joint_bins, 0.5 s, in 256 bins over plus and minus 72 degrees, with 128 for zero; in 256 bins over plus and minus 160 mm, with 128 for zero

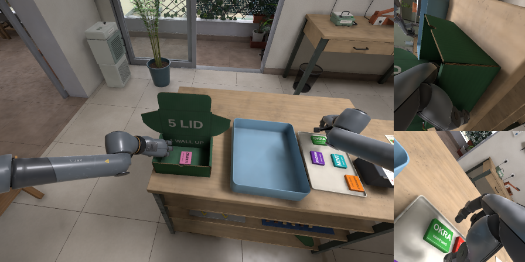R joints 39 73 -68 75 35 -36 55, 629 -556 843, -3 -30 -95, 97 -23 5, 37, tips 16 10 124, 27 83 125, 6 44 75, -13 40 67. L joints 50 66 -88 105 38 -11 -23, 570 152 811, 59 4 -80, 3 100 8, 16, tips 16 -31 123, 25 -63 124, 6 -63 124, -14 -64 121. Torso joints 687. Base. Head 0 49. Camera 128 0 1439, 66 0 -75, 0 -100 0

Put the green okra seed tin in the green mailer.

129 120 123 117 125 133 131 94 129 129 128 128 127 128 128 128 128 128 128 129 128 128 128 128 128 128 128 43 128 128 128 128 128 128 128 128 128 128 128 128 127 128 128 128 128 128
